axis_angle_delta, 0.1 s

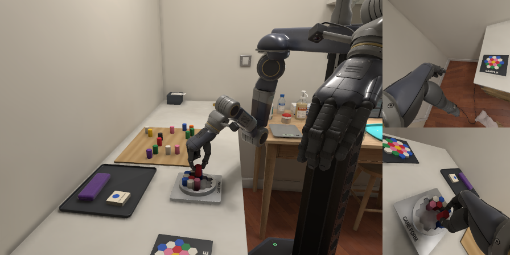R 441 -220 78, 1 0 -100, 95 -30 1, 8, tips 15 31 124, 15 63 125, 7 45 63, -10 43 56, -22 42 51. L 559 240 353, 0 0 -100, -100 0 0, 96, tips 15 12 123, 21 -106 124, 4 -106 125, -13 -107 122, -28 -104 102. Base. Camera 957 401 522, -58 -74 -34, -79 62 -1

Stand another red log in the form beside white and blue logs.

right position: 0.0 0.0 -0.6; gripper: 0.0; thumb: 0.1 1.0 -0.3; index: 0.1 -1.0 -0.3; ring: 0.0 0.0 0.0; little: 0.0 0.0 0.0
left position: 0.0 0.0 0.0; rotation: 0.34 -0.94 0.01 0.1
base: 0.0 0.0 0.0
